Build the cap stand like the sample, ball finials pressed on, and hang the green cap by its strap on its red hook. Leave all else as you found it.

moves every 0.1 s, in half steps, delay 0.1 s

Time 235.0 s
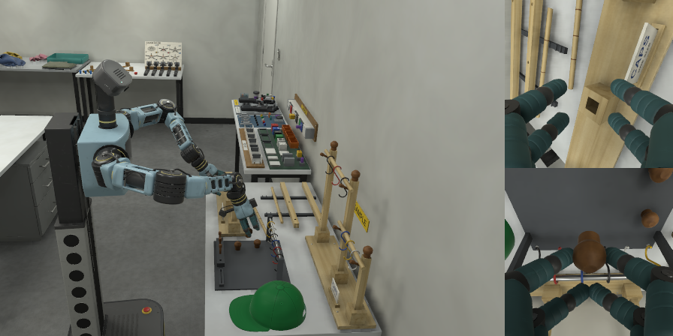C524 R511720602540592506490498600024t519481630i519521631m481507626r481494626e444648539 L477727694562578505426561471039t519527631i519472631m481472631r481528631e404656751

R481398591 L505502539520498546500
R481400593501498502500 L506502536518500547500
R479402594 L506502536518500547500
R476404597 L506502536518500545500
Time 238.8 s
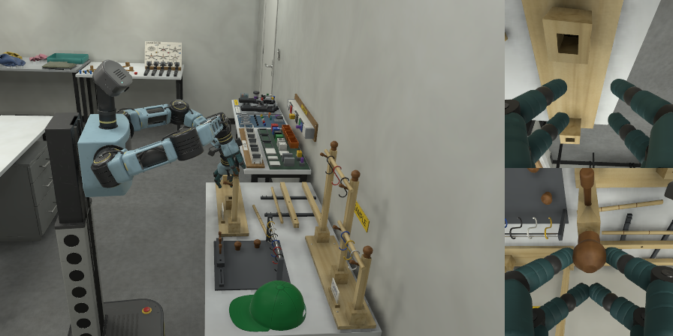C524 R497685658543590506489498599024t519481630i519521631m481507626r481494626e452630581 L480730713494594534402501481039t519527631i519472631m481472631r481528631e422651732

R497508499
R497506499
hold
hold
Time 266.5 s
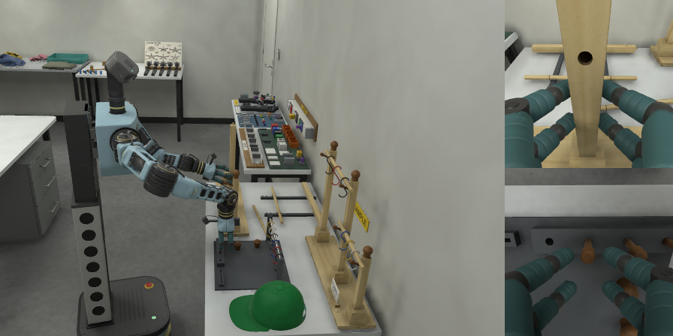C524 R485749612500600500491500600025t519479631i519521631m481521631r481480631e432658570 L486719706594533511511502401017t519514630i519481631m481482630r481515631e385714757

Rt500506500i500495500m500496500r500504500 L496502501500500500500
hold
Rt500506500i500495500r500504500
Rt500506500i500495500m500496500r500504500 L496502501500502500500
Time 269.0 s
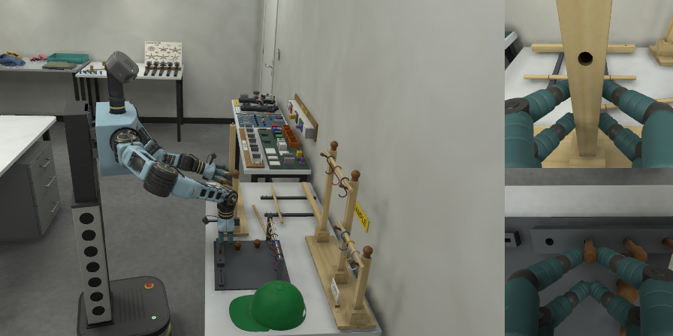C524 R485749612500600500491500600008t519489630i519513630m481506630r481495630e432658570 L486719706594534510510501401017t519515630i519481631m481482630r481515631e384714757

R499458498 L472498499t500503500i500497500m500497500r500503500
R498438505 L453496497500504500500t500506500i500495500m500495500r500506500
R488414521499504496500 L446492502498516501500t500515500i500487500m500486500r500516500
R475398538496508495500 L453490510497528499500i500487500m500489501r500514500
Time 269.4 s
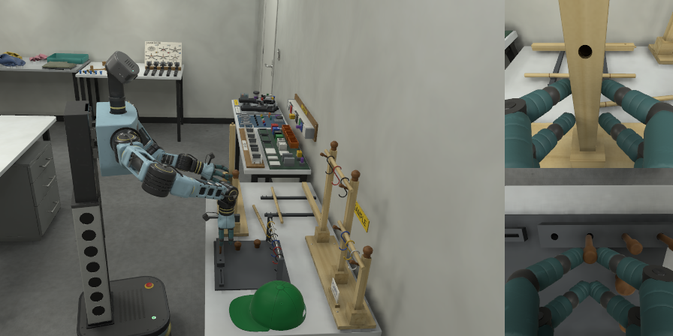C524 R485743612500600500491500600007t519489630i519513630m481506630r481495630e430657568 L483719706594534509509501400024t519518630i519478631m481478631r481518631e382715758

R466386554496512493500 L468490517496540499500t500509500i500493500m500494500r500510500e469470587
R461382564495514491500 L480490522495544498500i500499500r500503500e476456595
R458380574494514489500 L489484523493548498500
R457384578495512485500 L491480524493548498500
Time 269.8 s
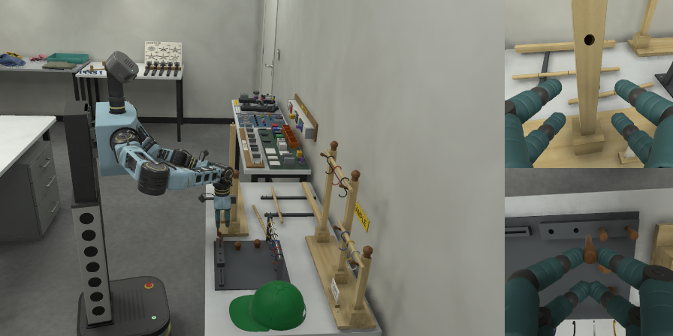C524 R481725619504600498497502600007t519489630i519513630m481506630r481495630e427654566 L477718708594533491491500400047t519531631i519468631m481469631r481531631e377712770

R455388585493512481500 L493474523493550498500
R455394592495510479500 L494470525493548498500t500500501
R455402602493510475500e557452548 L496466527492548496500
R456410611494508470500e565438566 L498462526492548496500
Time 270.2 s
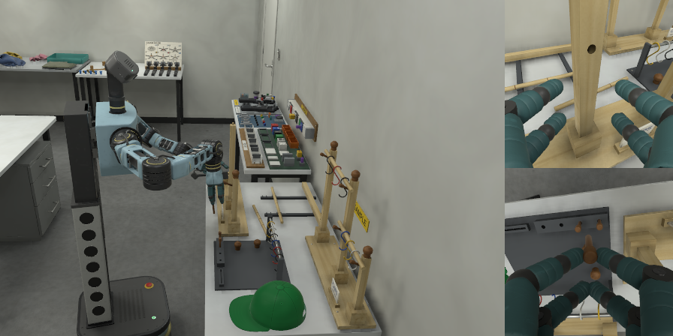C524 R475707633514599494504505600007t519489630i519513630m481506630r481495630e430650569 L476715710588532465464497407046t519531631i519469631m481469631r481531631e374701785

R456420619494504464500 L500458525492550496500
R459430622495502461500 L500454525492550496500
R463446621496498459500 L503450527492546496500
R466458617498496456500 L508448529494542496500
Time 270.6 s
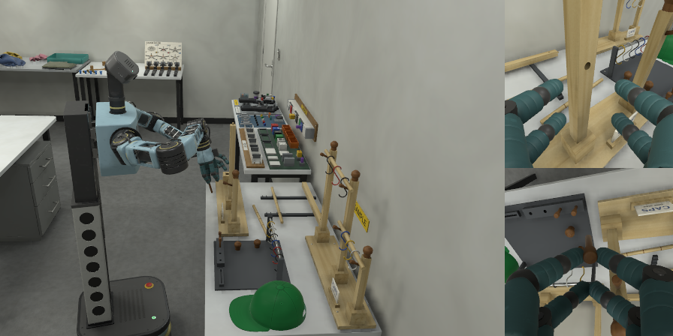C524 R469693651532594489509509599007t519489630i519513630m481506630r481495630e442640581 L475709713575528440439494421046t519531631i519469631m481469631r481531631e378683797

R470472616500494456500 L512446534494540496500e560316503
R472482615501492453500 L514444535496542495500
R474490615505488452500e529460645 L515442531496546495500
R476496610505486452500e515468643 L515442525498548494500
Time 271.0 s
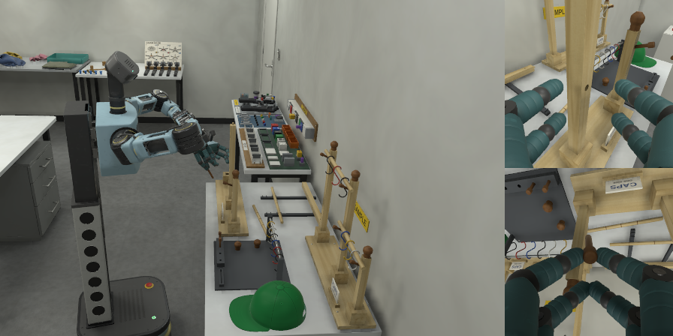C524 R465687670555583488508509599007t519489630i519513630m481506630r481495630e451631603 L476700717559523423422493438046t519531631i519469631m481469631r481531631e387655799

R479502605507482453500e497462639 L519442517498548494500
R481506599507482453500e485462634 L523442511498548494500
R484508594510480454500e477472624 L530440502499548492500
R486508587510478454500 L539442495499548492500
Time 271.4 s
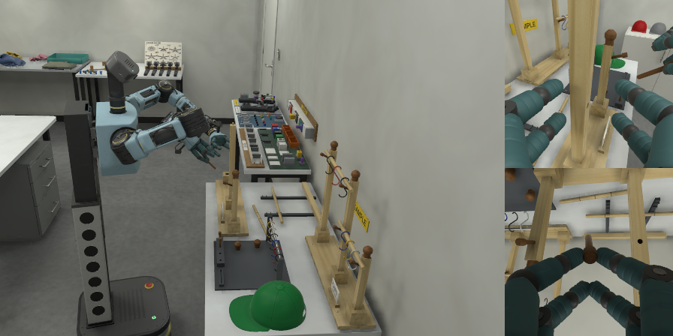C524 R462686688576565495502505600007t519489630i519513630m481506630r481495630e453625627 L479690720537519409408495461046t519531631i519469631m481469631r481531631e395643793

R489508573510480461500 L540454474499542492500
R490508558509482470500 L538468451500532494500
R493506536506488481500 L527486438498520494500
L516496437499508496500
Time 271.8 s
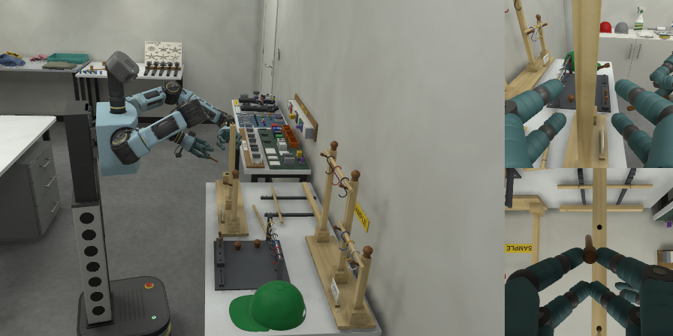C524 R461687702589546506492501600007t519489630i519513630m481506630r481495630e449623644 L485683717514518403401499486046t519531631i519469631m481469631r481531631e407643782

L505502454
hold
hold
hold
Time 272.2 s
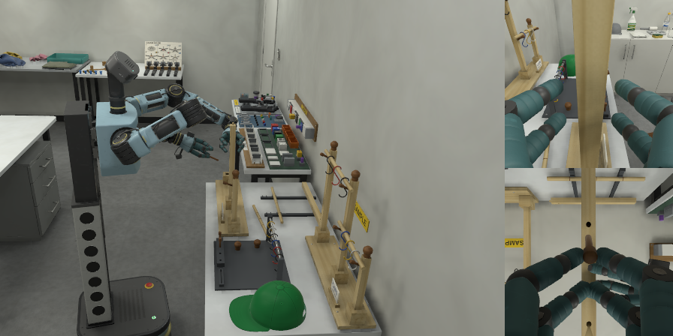C524 R461688704590542509489500599007t519489630i519513630m481506630r481495630e448624646 L487682709510518402401500489046t519531631i519469631m481469631r481531631e411644777

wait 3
R499498496 L499500496
R500498494 L498500494
hold
hold
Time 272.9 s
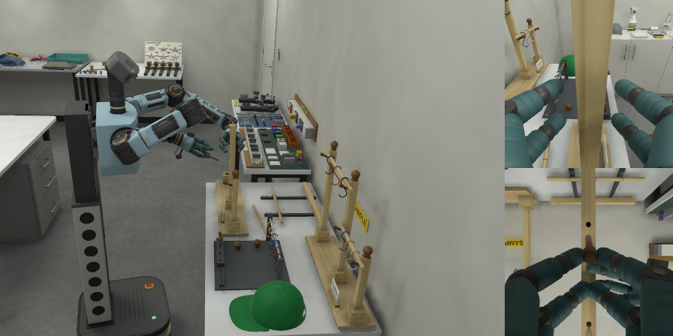C524 R461688704590542510489500599007t519489630i519513630m481506630r481495630e448624646 L487683709511517402401500489046t519531631i519469631m481469631r481531631e411644777

hold
R497500499 L497498499
hold
Lt500496500i500504500m500503501r500496500
R513506500 Lt500487500i500512500m500511501r500488500
R530516502 L495500498i500512500m500512501r500488500
